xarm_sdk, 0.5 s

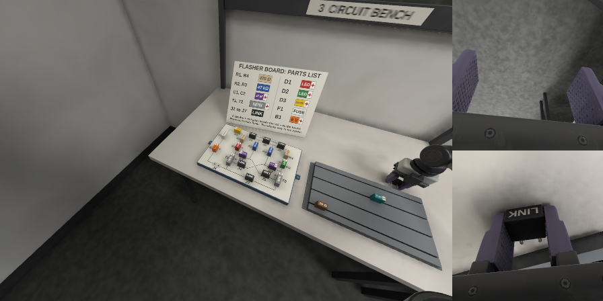R 189 -769 -5, 0 0 -100, -92 -40 1, 34. L 526 452 263, 0 0 -100, 64 -77 0, 94. Base. Head -25 52. Camera 228 -32 551, 56 -26 -79, -42 -91 0
right.set_servo_cartesian([189.4, -769.2, -5.4, 179.7, -0.2, -66.7])
right.set_gripper_position(305)
left.set_servo_cartesian([525.8, 452.1, 263.4, 179.9, -0.2, 39.8])
left.set_gripper_position(850)
base.move(0.0, 0.0, 0.0)
head.move(-24.9, 51.9)

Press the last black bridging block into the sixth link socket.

right.set_servo_cartesian([188.8, -768.3, 3.4, 179.7, -0.3, -66.8])
right.set_gripper_position(0)
left.set_servo_cartesian([525.8, 452.1, 263.7, 179.9, -0.2, 39.8])
base.move(0.1, 0.0, 0.0)
